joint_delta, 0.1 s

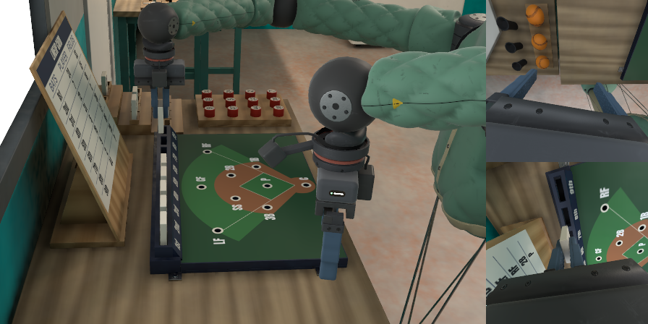R joints 90 29 -84 95 -90 96 -38, 803 -32 958, 0 0 -100, -97 -24 0, 11. L joints 34 125 -33 129 116 -76 17, 419 592 1062, 0 0 -100, 0 -100 0, 110. Torso joints 564. Base. Camera 457 1313 1538, 10 -89 -45, -99 -13 4

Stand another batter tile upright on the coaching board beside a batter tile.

R497465499501498497536489 L500500500500500500500500 B500500500
